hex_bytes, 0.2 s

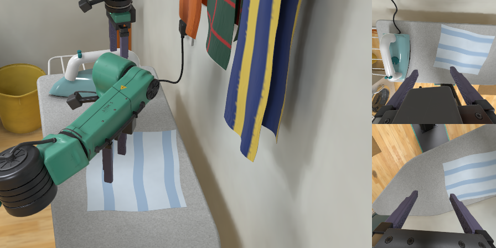R -101 863 940, -1 100 0, 22 0 98, 80. L -127 829 1311, 0 100 0, 38 0 -93, 80. Camera 1954, 4 62 78, 100 -6 0

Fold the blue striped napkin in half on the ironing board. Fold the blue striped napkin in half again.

7F88BC88A7EF7F5D1200082E86C8E6808816686000
